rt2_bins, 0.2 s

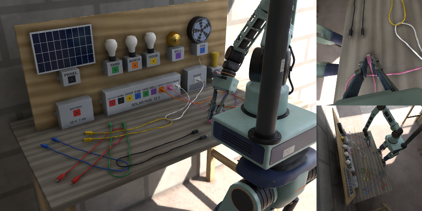R 359 -93 28, -10 50 -86, 98 21 0, 15. Base. Camera -566 803 684, 75 -50 -43, -56 -83 -3

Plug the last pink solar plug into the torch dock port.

0 130 126 144 128 128 123 255 128 128 128
